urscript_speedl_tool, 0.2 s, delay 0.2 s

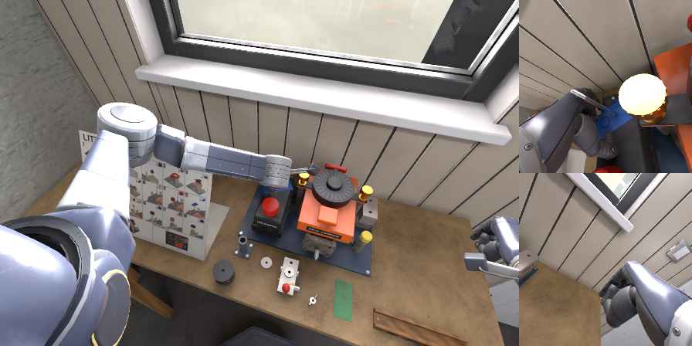R 489 499 232, 19 91 37, 39 -41 83, 0, tips 21 44 80, 17 48 125, 6 44 74, -10 40 66, -22 38 60. L 36 607 456, 0 100 0, 13 0 -99, 29, tips 16 -16 107, 16 -78 108, 6 -43 74, -10 -40 66, -21 -39 60. Base. Camera 687, 0 76 65, 100 0 0

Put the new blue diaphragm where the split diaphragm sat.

speedl(in_tool([0.000, 0.000, 0.000, 0.00, 0.00, 0.00]), a=5) # right
rq_move(255) # right
set_thumb([0.000, 0.000, 0.000]) # right
set_index([0.000, 0.000, 0.000]) # right
set_middle([0.000, 0.000, 0.000]) # right
set_ring([0.000, 0.000, 0.000]) # right
set_little([0.000, 0.000, 0.000]) # right
speedl(in_tool([-0.001, 0.002, 0.013, 0.00, 0.00, 0.00]), a=5) # left
rq_move(177) # left
set_thumb([0.000, 0.000, 0.000]) # left
set_index([0.000, 0.000, 0.000]) # left
set_middle([0.000, 0.000, 0.000]) # left
set_ring([0.000, 0.000, 0.000]) # left
set_little([0.000, 0.000, 0.000]) # left
set_base([0.000, 0.000, 0.00])
